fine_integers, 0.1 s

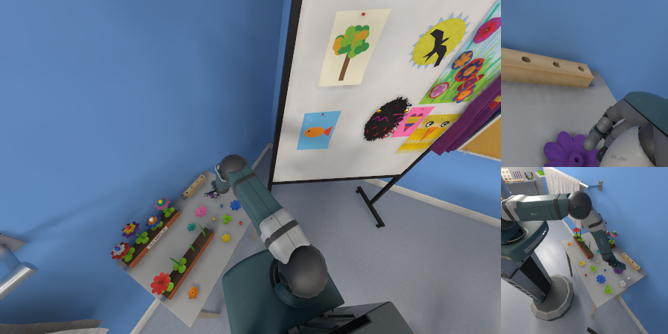R 671 177 26, 0 21 -98, 100 -3 0, 12, tips 18 28 107, 17 66 108, 6 43 74. Base. Camera 15 148 962, 64 -21 -74, -32 -95 0
67084,17720,2615,-21408,-20805,-2212,1169,1768,2784,10665,1738,6558,10786,638,4348,7403,0,0,0

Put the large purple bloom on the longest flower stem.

67406,17730,2303,-21394,-20814,-2226,1168,1764,2788,10664,1735,6517,10755,637,4424,7416,1,1,-1
